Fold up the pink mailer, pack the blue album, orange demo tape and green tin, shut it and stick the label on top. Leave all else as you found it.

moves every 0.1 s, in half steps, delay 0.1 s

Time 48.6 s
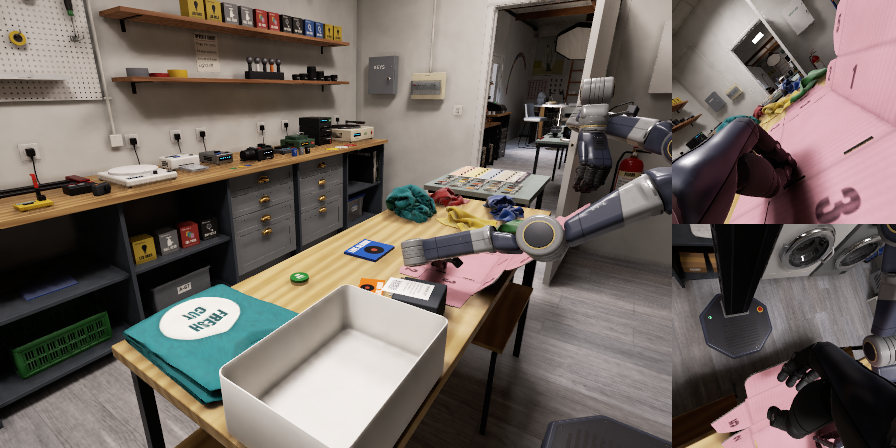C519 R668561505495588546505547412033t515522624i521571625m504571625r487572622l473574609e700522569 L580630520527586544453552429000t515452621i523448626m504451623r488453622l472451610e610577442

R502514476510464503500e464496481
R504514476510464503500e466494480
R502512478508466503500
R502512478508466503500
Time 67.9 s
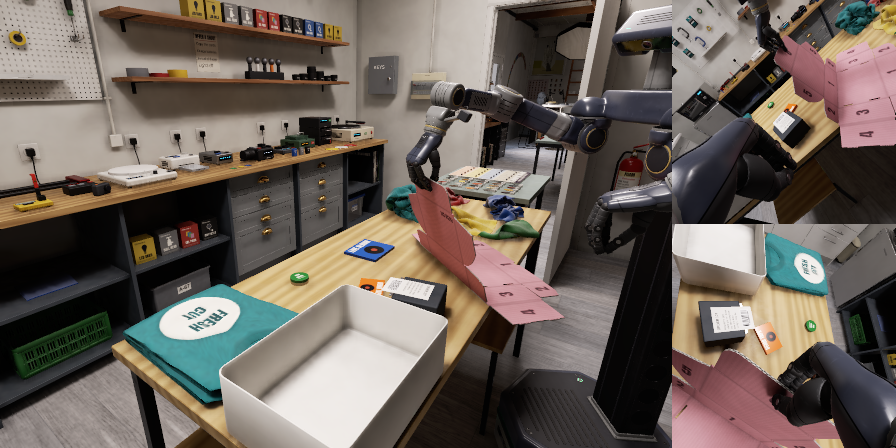C519 R561561504531595509409532473000t516539624i521552625m504551625r488550622l473550609e628510559 L618566406488598512570517430000t514458622i522449626m504450625r488449622l473447610e691574394

R474498558500534502500 Lt501499500
R480498556500530500500
R491504537500518500500
R499508512
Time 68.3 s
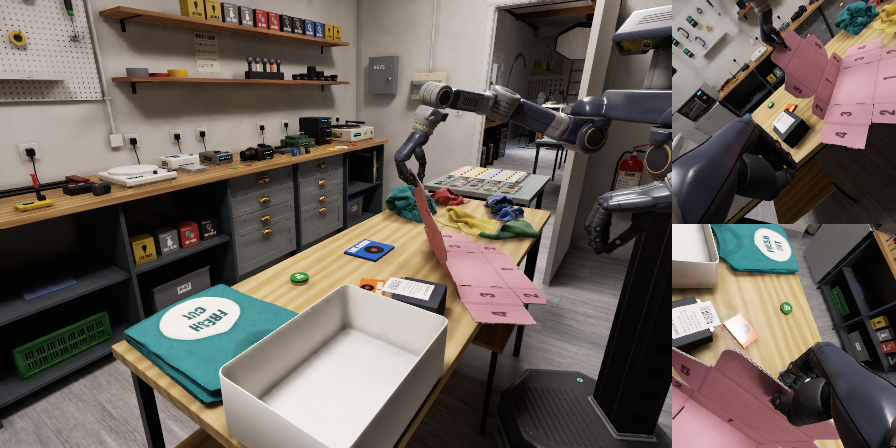C519 R554561516531595501405531496000t516539624i521552625m504551625r488550622l473550609e628511562 L618566406488598512570517430000t514458623i522449626m504450625r488449622l473447610e691574394

Lt501499500
Rr501496498 Li499502499
hold
hold
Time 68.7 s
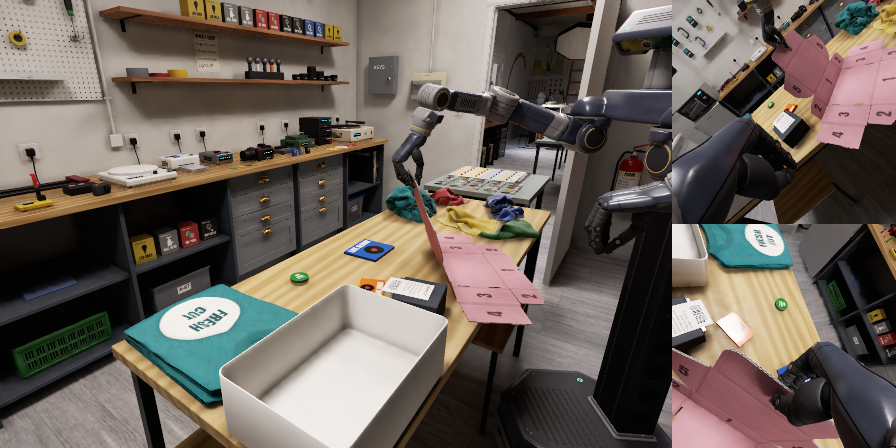C519 R554563517531595500405531498000t516539624i521551625m504551625r488550622l473550609e627511563 L618566406488598512570517430000t514457623i522449626m504450625r488449622l473447610e691574394

hold
hold
R504498504
R508498503
hold
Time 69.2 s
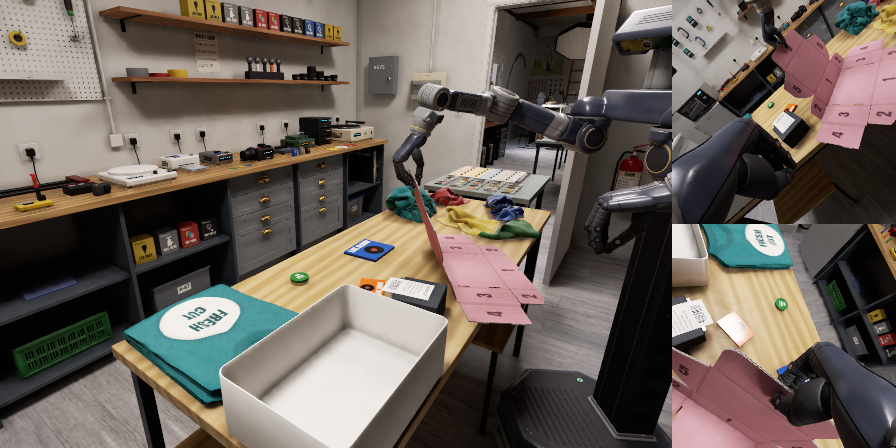C519 R554563517531595501405531498000t516539624i521551625m504551625r488550622l473550609e628511563 L618566406488598512570517430000t514457623i522449626m504450625r488449622l473447610e691574394

R504498504
hold
hold
R492508503
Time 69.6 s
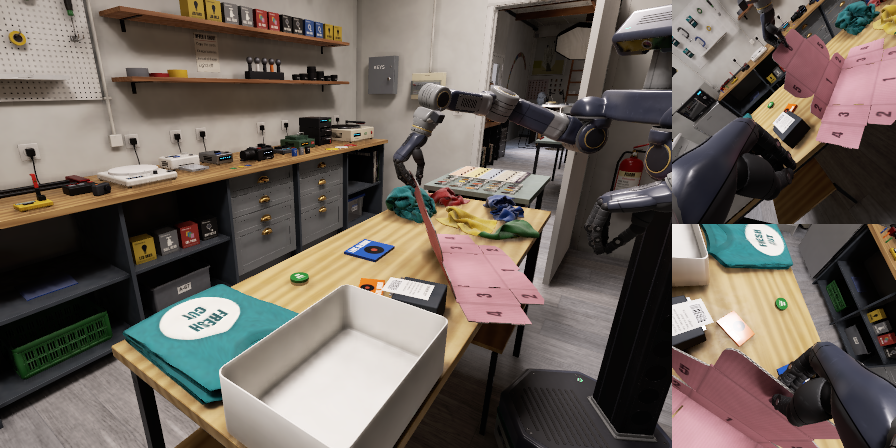C519 R554562518531595500405531498000t516539624i521551625m504551625r488550622l473550609e628511564 L618566406488598512570517430000t514457623i522449626m504450625r488449622l473447610e691574394

R482516503t501514495i499491496r500497498
R480514501t500505499i500497499m500499500r500499499
R482508501t500499500i500501500m500501500r500501500l500501500
R492504503t500498500i500503500m500502500r500502500l500502500
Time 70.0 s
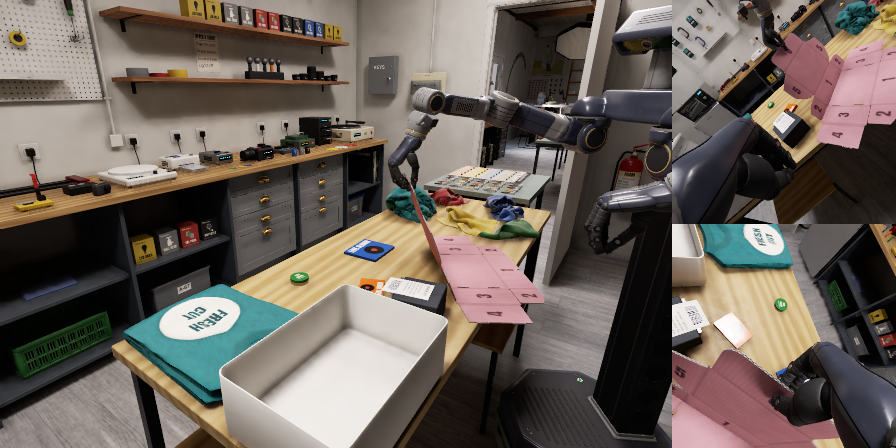C519 R550565518532595500405532498000t516537624i521552625m504551626r488550621l473550609e627514560 L618566406488599512570517430000t514457623i522449626m504450625r488449622l473447610e691574394

Rt500497500i500504500m500504500r500503500
Rt500497500i500505500m500505500r500504500l500504500
Rt500489500i500513500m500513500r500514500l499517500
Rt500481500i500519500m500521500r500523500l499522500
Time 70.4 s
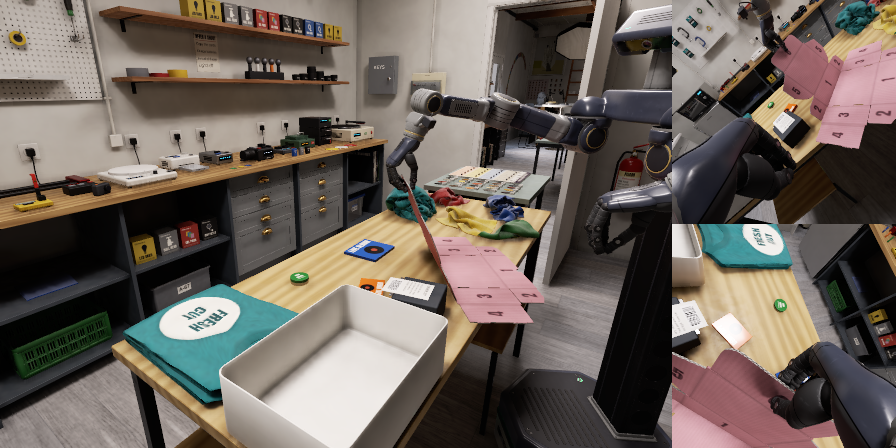C519 R549566518531595501405531498007t515534624i521556625m504556626r488554622l473554609e626516558 L618566406488598512570517430000t514457623i522449626m504450625r488449622l473447610e691574394

Rt500484500i500518500l500521500
Rt500491500m500511500
R504494502r500504500l500507500
R504470502r500502500l500503500
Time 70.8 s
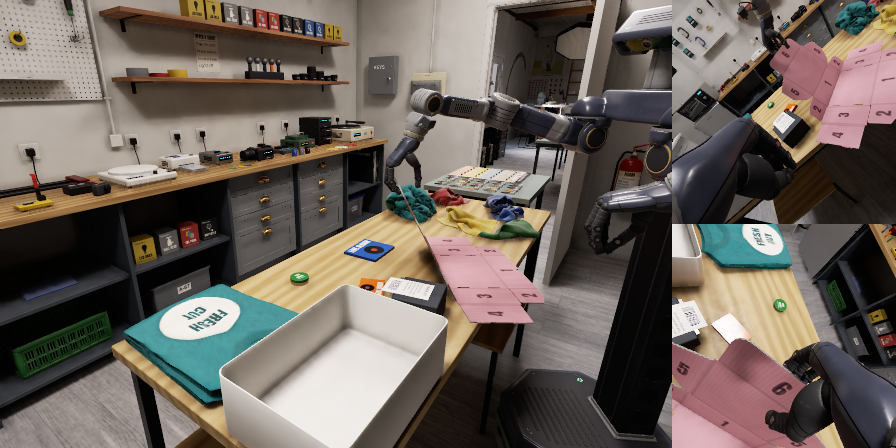C519 R549566518531595501405531498044t515517624i521576625m504576626r488576622l473577609e626516558 L618566406488598512570517430000t514457623i522449626m504450625r488449622l473447610e691574394

R504448502
R504460502
hold
Re496516494
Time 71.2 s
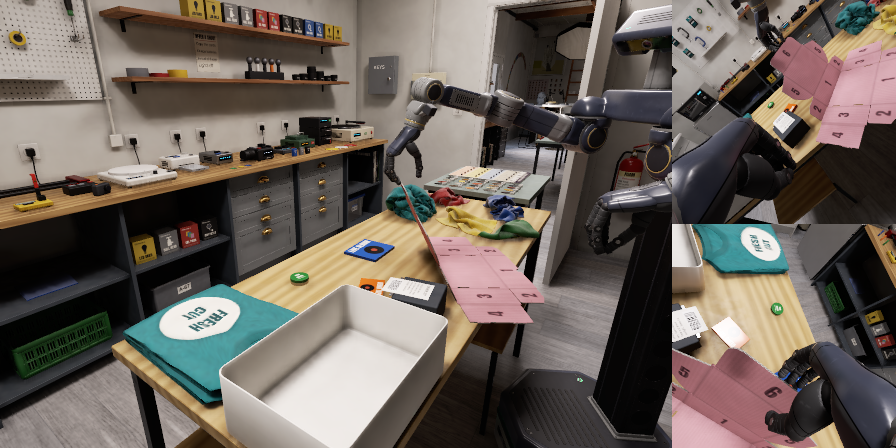C519 R549558518531595501405531498044t515517624i521577625m504576626r488577622l473579609e627514555 L618566406488598512570517430000t514457623i522449626m504450625r488449622l473447610e691574394

R504500504
Re494520496
hold
Re495518492
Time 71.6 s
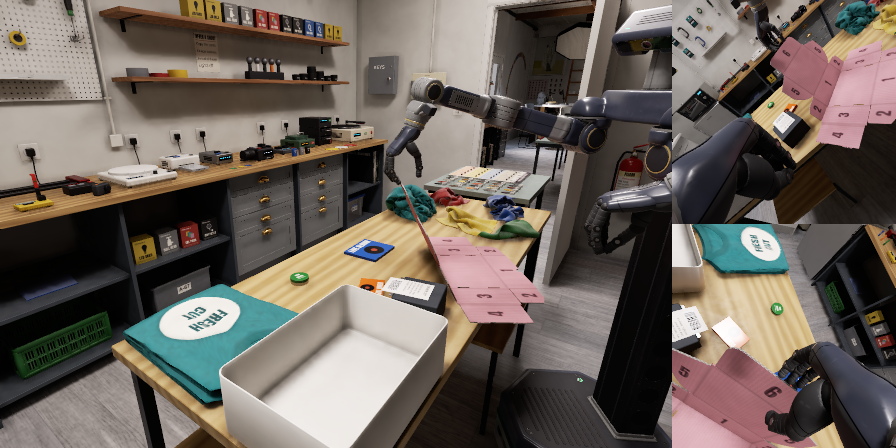C519 R549558518531595500405531498044t515517624i521577625m504576626r488577622l473579609e626516555 L618566406488599512570517430000t514457623i522449626m504450625r488449622l473447610e691574394

R510492505t500495500i500505500m500506500r500505500l500505500
R529470514t500492500i500508500m500508500r500507500l500507500e497504544
R548448525500500502500l500506500
R556458532500502506500
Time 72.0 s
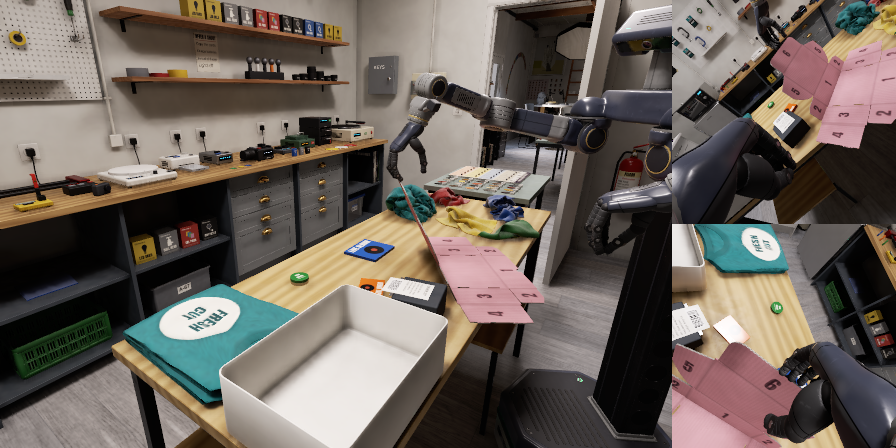C519 R553554519531595501405531498056t515512624i521582625m504583626r488583622l473585609e626518560 L618566406488598512570517430000t514457623i522449626m504450625r488449622l473447610e691574394

R561486534499502510500
R560504532499502512500r500501500
R567510533499502512500
R581512540499502514500
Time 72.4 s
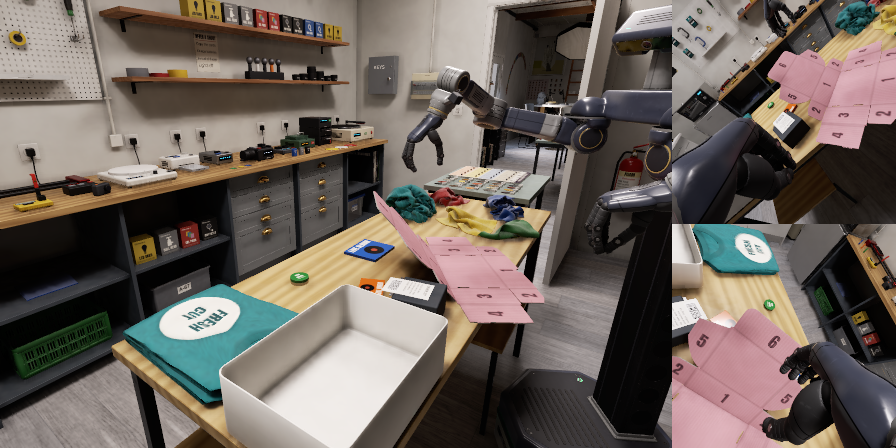C519 R565551526522597500403522500060t515509624i521584625m504584626r488585622l473587609e628519581 L618566406488598512570517430000t514457623i522449626m504450625r488449622l473447610e691574394

R592514547499502518500e541506601
R598514551501502518500
R600514553501502518500
R598516553499502518500
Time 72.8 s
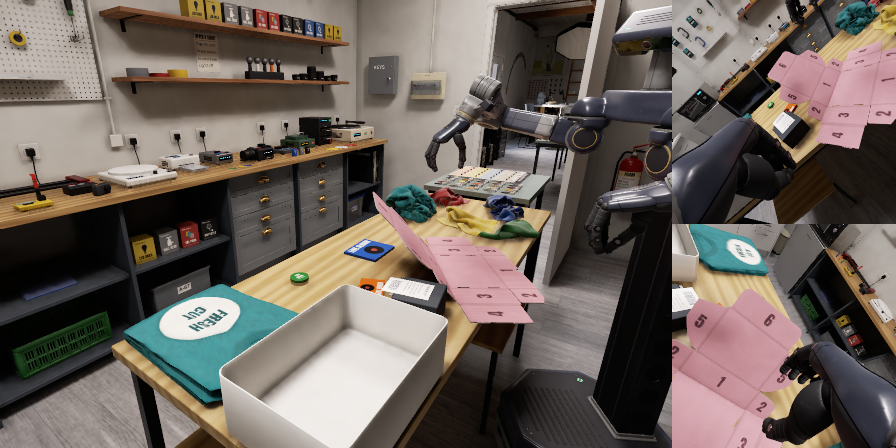C519 R585554536508600500400508502060t515509624i521584625m504584626r488585622l473587609e637520603 L618566406488598512570517430000t514457623i522449626m504450625r488449622l473447610e691574394

R596518551499504518500e562510576
R596516551501504518500e565506569
R583512544501502514500e556510552
R546508523501500508500e530508526
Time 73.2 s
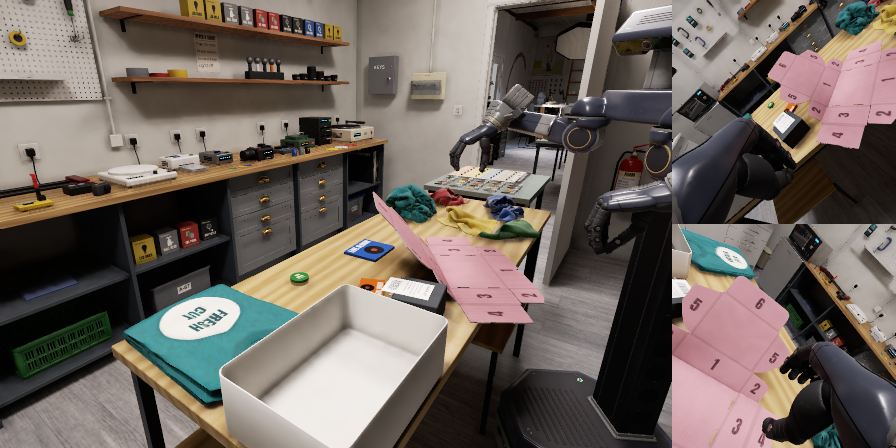C519 R605557547493600500400493505060t515509624i521584625m504584626r488585622l473587609e651523619 L618566406488598512570517430000t514457623i522449626m504450625r488449622l473447610e691574394

hold
R500502500
hold
R502496502 L502496502i500501500
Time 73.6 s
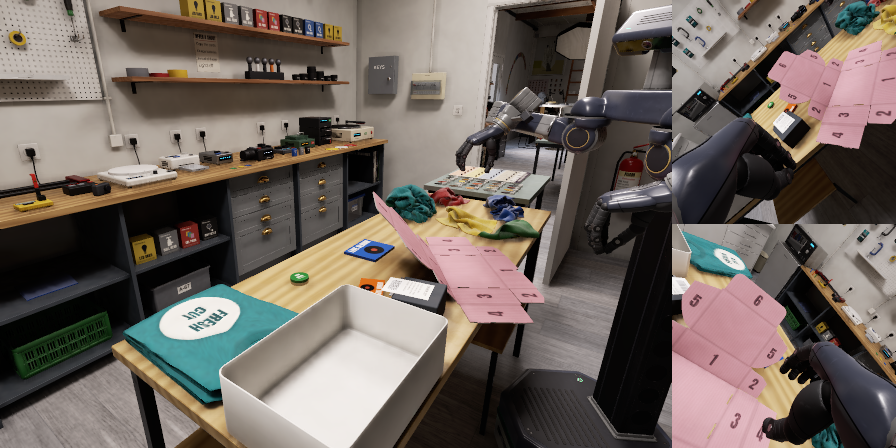C519 R608558548491600501401491505060t515509624i521584625m504584626r488585622l473587609e655524623 L618566406488599512570517430000t514457623i522449626m504450625r488449622l473447610e691574394

R504484502e498484498 L504482502e500484500
R504468502e498468498 L504466502e500468500
R502458502e498460500 L504456502i500502499e500458500
R502458502e500458500 L502458502e498458500
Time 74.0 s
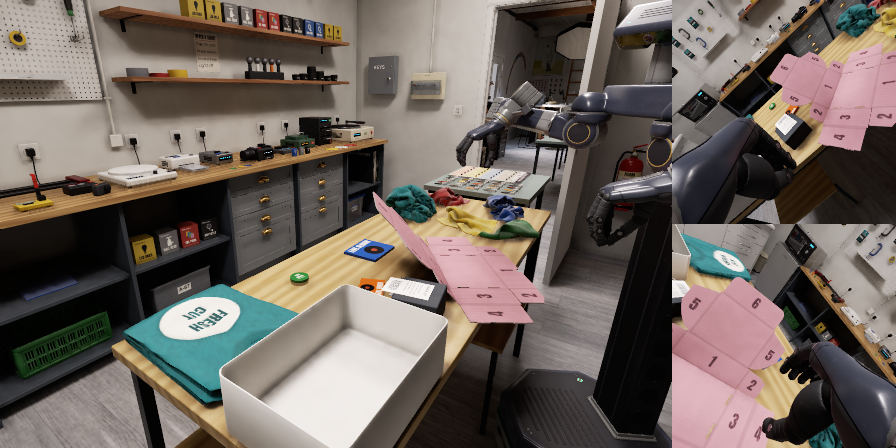C519 R608553548491600501401491505060t515509624i521584625m504584626r488585622l473587609e655520623 L618561406488599512570517430000t514457623i522449626m504450625r488449622l473447610e691570393

R502464502e500464500 L502464502e500464502
R502480502e500480500 L502480502
hold
hold
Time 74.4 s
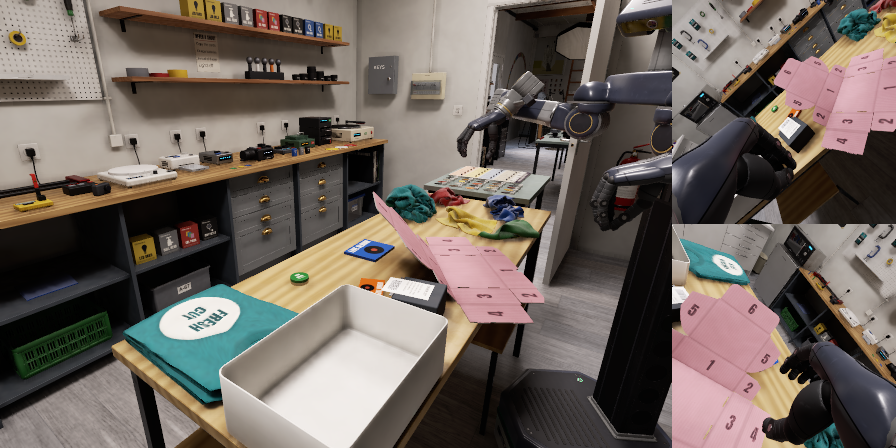C519 R608547548491600501401491505060t515509624i521584625m504584626r488585622l473587609e655513623 L618555406488599512570517430000t514457623i522449626m504450625r488449622l473447610e691563394

hold
hold
Lt501498500i499502500
Rt500497501i499504501m500493498r500497500
Rt500490501i497512501m501474485r500479493l501490500 Li499503499
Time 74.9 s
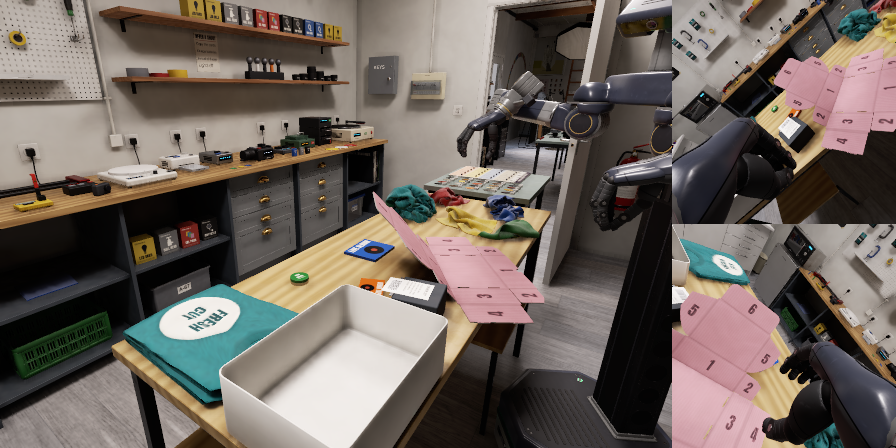C519 R608547548491600501401491505060t515509624i521585625m504584626r488585622l473587609e655513623 L618555406488598512570517430000t514457623i522448626m504450625r488449622l473447610e691563394

Rt500484499i495517499m502463467r501462476l504466492
Rt500483498i495516497m502471458r502461453l506452468
Rm502485465r502478456l505466454
Rr501493473l502487462
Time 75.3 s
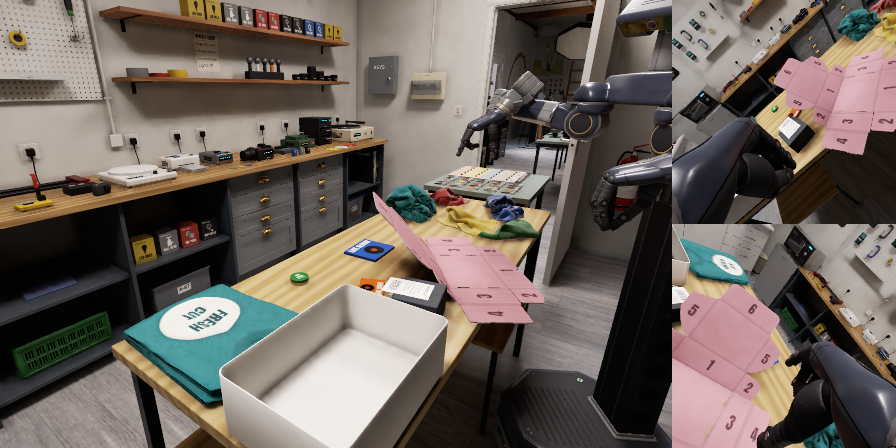C519 R608547548491600501401491505068t515491624i516604624m506546587r489542586l478543590e655513623 L618555406488599512570517430000t514457623i522449626m504449625r488449622l473447610e691563394

Rm500499492r500499492l500501481
Rr500500498l500501494
Rm500500499r500500498l500501497
R504502500t500502501i500494502r500500496 L502500504
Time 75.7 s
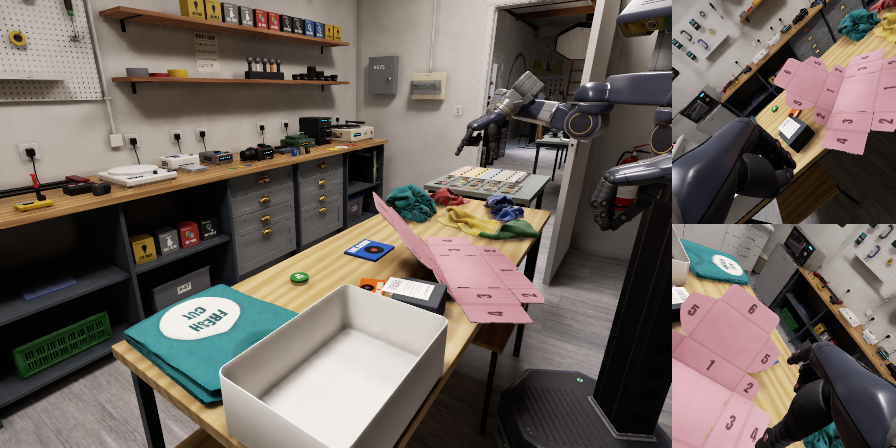C519 R608547548491600501401491505072t515488623i515606624m506544574r490540569l478539561e655513623 L618555406488598512570517430000t514457623i522449626m504449625r488449622l473447610e691563394

R512518495t500510501i500484500 L496514534498508500500
R521540486500502502500t500512501i500483498 L489532571496520498500t501499499i500502499
R525552482t500513501i500488494 L485540593494526496500
R527554482500500504500i501488483 L483542597494526496500e473522516
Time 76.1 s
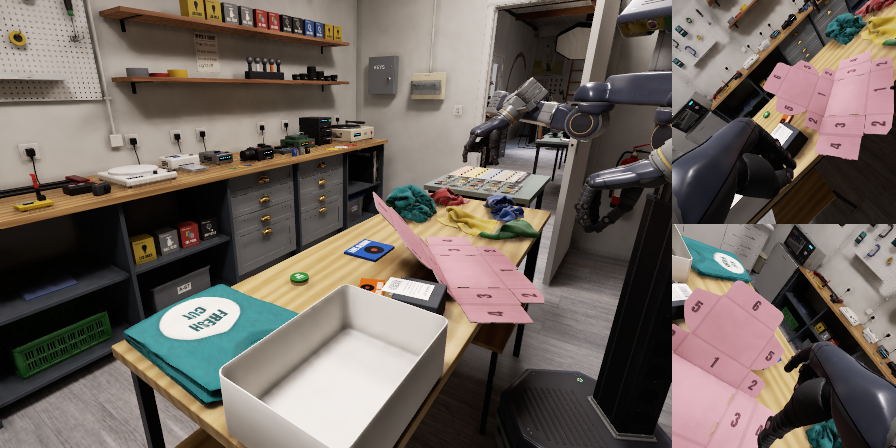C519 R610553546490600501401490506054t515497624i515589623m506544574r490540566l478539560e653515622 L617560416490599511563515424000t514457623i522449626m504449625r488449622l473447610e689566395

R529554484i501489486 L485542595494526498500e473520516
R529552482498500502500t500500497i500497492 L487542595496526498500e469520516
R529554480500502502500t500504493i500498497 L487542595496526498500e463518515
R527554480500502504500t500510486 L485542593494526498500e459514515
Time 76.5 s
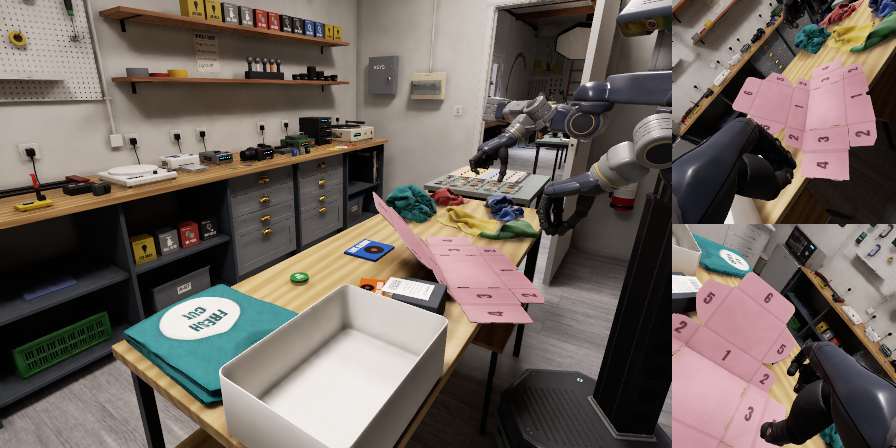C519 R616565541488599500401488506042t515504624i516579609m506544574r490540566l478539560e649519619 L613569437494599508547510412000t514457623i522449625m504449625r488449622l473447610e683571399

R527554482t500512484 L485542593494524498500e455512517
R527552482500500502500t500508492 L485542595496524498500e451510518
R527552482500500504500t500502502i501495499m500500498r500501499l501500499 L485542595496526498500
R527554482500502504500t500501498i499500500m499500500r500501500l501500500e471530460 L485542593496526498500
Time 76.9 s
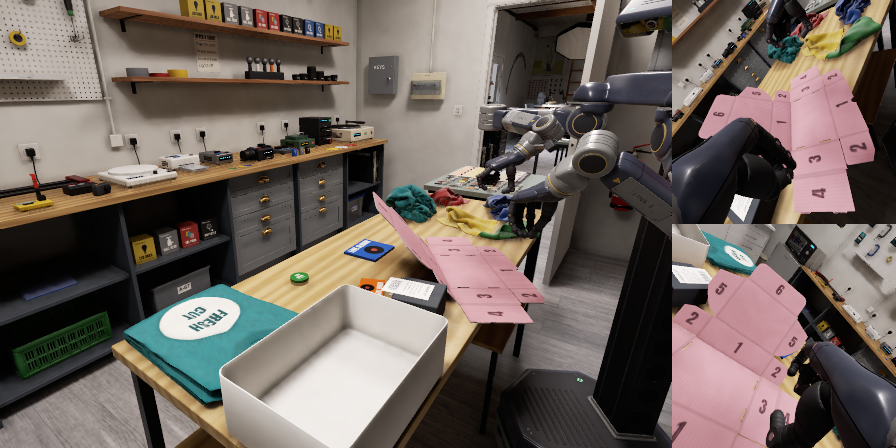C519 R621577537486599501401486507029t516516610i516576607m506544574r490540566l478539560e642524613 L610579458497600505529505404000t514457623i522449625m504449625r488449622l473447610e673573402

R527554480t500501499i500497500m500500499l501500499e471532458 L485542593496526498500
R527552480500500502500t500498497i500502501m500500501r500500501l500499500e475536458 L485542593494524498500
R527554482500500504500t499498501i500499500e477536456 L482548590496520500500
R527554482t500504499i501496498m500500498r500500498l500500498 L480558584498514500500t501498500
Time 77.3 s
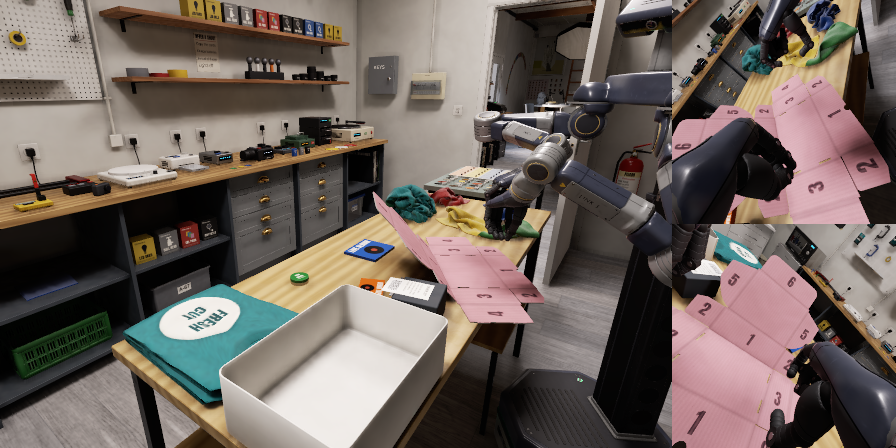C519 R626589532484599501402484507028t516516609i517575608m506544574r490540566l479539559e636531604 L606589478500600501510501400000t514457623i522449625m504449625r488449622l473447610e659573408

R529554482500502502500t500509498i501492497m500500497r500500497 L479566576
R529554480500502502500t500499498i499503500m500500501r501500500l500500501 L477570568
R527554482500500504500t501497498i499506502r500500502l500500502e491542455 L473572564
R525554482500500504500t501496498r500500502e493538458 L473574564
